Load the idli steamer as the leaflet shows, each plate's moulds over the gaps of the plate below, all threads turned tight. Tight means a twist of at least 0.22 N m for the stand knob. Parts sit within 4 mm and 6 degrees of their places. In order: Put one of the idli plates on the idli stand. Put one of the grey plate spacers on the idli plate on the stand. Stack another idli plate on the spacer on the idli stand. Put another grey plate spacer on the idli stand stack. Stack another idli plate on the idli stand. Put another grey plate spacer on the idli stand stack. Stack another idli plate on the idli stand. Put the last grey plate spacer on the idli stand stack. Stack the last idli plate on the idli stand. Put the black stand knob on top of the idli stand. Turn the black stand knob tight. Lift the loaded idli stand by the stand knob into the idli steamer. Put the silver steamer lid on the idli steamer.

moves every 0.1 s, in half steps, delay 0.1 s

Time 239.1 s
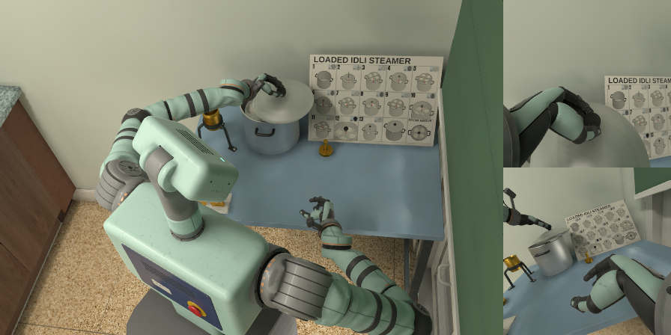C552 R505822461431547556563500578021t513516604i513563606m505537563e554785355 L486793557576565504505500400022t512478604i517444605m503442605e390756495

L444494527502490500500
L463496510
L484496501
Lt504475491
hold
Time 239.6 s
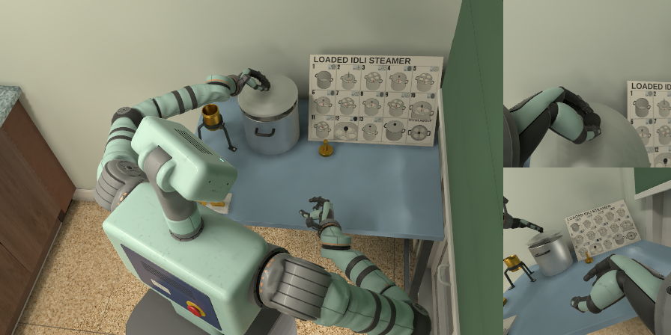C552 R505822461431547556563500578021t513516604i513563606m505537563e553785355 L478793562576564508509500400022t512478604i517444605m503442605e386755494

hold
hold
hold
L498496496
hold
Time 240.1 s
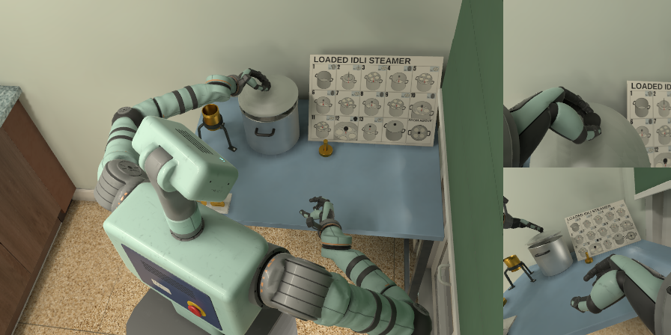C552 R505822461431547556563500578021t513516604i513563606m505537563e553785355 L478793562576564508509501400022t513478604i517444605m503443605e386755494

hold
L500502496500498504500
L502508496500498506500
L502510496500500506500
L502508496
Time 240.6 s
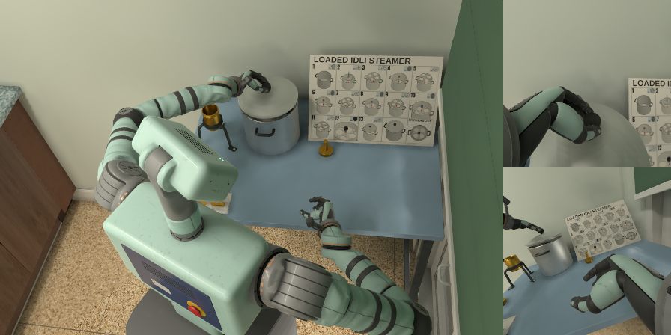C552 R505822461431547556563500578021t513516604i513563606m505537563e553785355 L478795562574567508510501401022t513478604i517444605m503443605e387756494

L500508498
L500508498
L500506496
L498506496t503481494i500514496m500507498
L498504498t501493499i500505499m500502499
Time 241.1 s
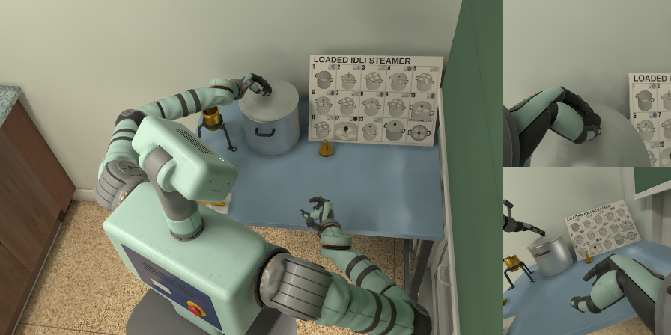C552 R505822461431547556563500578021t513516604i513563606m505537563e553785355 L478798562574567508510501400022t513478604i517444605m503443605e388758494

Lt500501500i500499500m500499500
Lt500501500
Lt500501500i500498500m500498500
Lt500502500i500498500m500498500
Lt500506500i500494500m500494500
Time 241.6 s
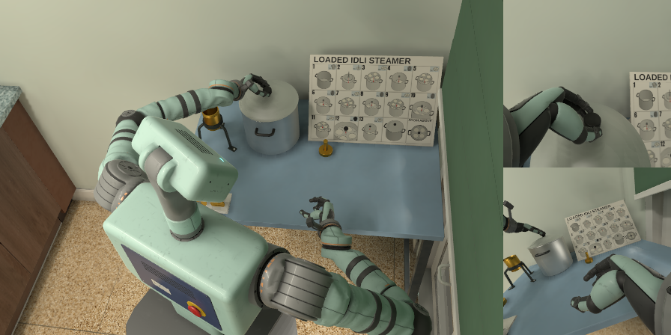C552 R505822461431547556563500578021t513516604i513563606m505537563e553785355 L478799562573567508510501401028t513481605i518441606m503440605e388758494

Lt500511500i500490500m500489500
Lt500511500i500489500m500490500
Lt500507500
hold
hold
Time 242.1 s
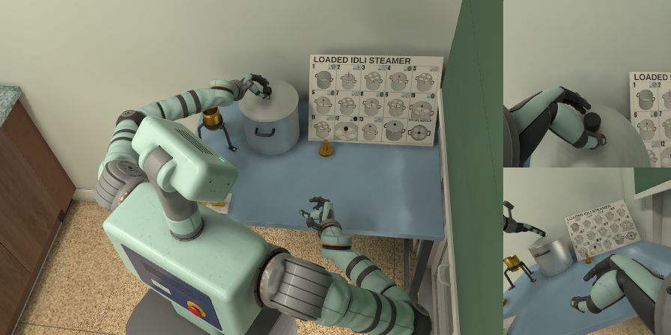C552 R505822461431547556563500578021t513516604i513563606m505537563e553785355 L478799562573567508510501401051t512492605i518429606m503429605e388758494

hold
hold
L488482495
L478464493
L473448492
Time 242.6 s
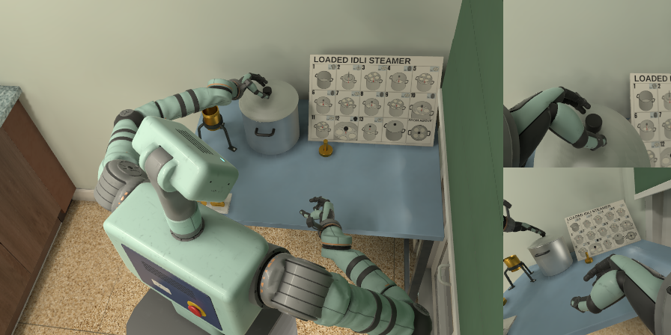C552 R505822461431547556563500578021t513516604i513563606m505537563e553785355 L476795561573567508510501401052t512493605i518429606m503429605e385756494

L473436484t500503500i500497500m500497500e464458504
L471436458t500505500i500495500m500495500
L470440430
L471444418
L473450417
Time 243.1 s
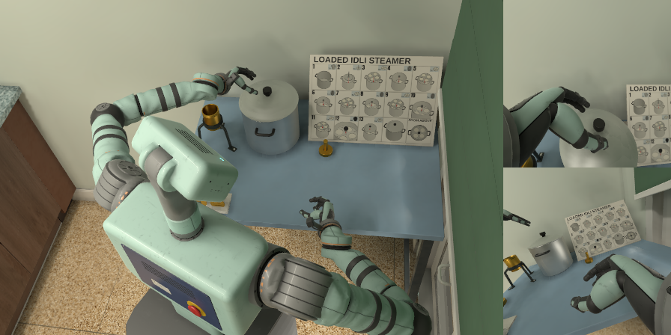C552 R505822461431547556563500578021t513516604i513563606m505537563e553785355 L468779548573567509510501401061t512497605i518424606m503424605e370747492

L478460433
L485472453
L493484476
L498494492
hold
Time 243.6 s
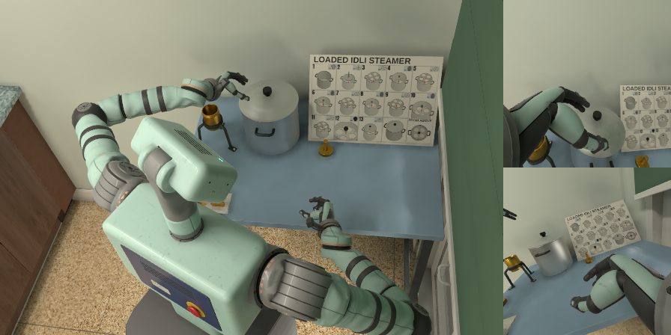C552 R505822461431547556563500578021t513516604i513563606m505537563e553784355 L464773538573567508510501401061t512497605i518424606m503424605e364743489

hold
hold
hold
hold
L500498498
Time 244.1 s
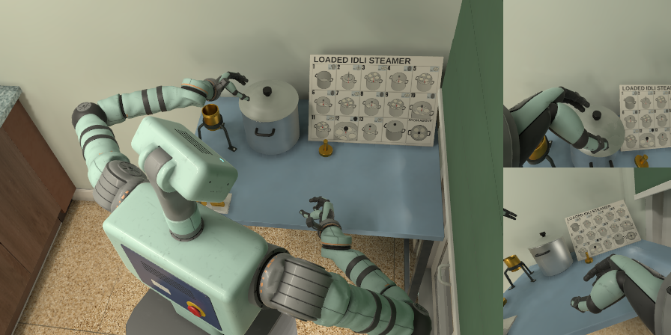C552 R505822461431547556563500578021t513516604i513563606m505537563e553784355 L465773538573567508510501400061t512497605i518424606m503424605e364743489

hold
hold
hold
hold
hold
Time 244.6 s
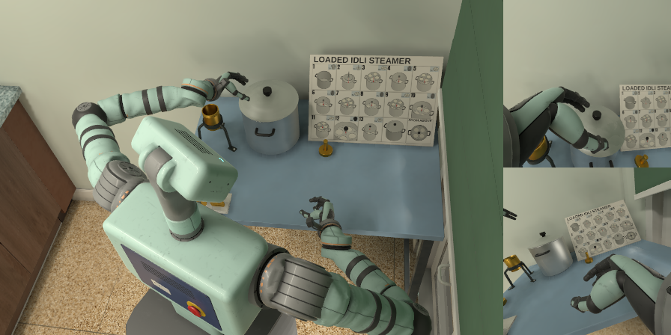C552 R505822461431547556563500578021t513516604i513563606m505537563e553784355 L465774538573567508510501400061t512497605i518424606m503424605e364743489

hold
hold
hold
hold
hold
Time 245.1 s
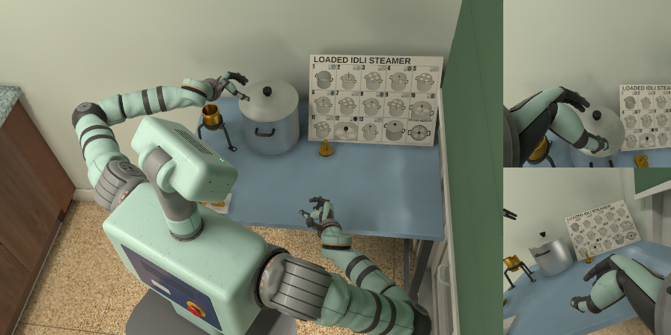C552 R505822461431547556563500578021t513516604i513563606m505537563e553784355 L465774538573567508510501400061t512497605i518424606m503424605e364743489

done
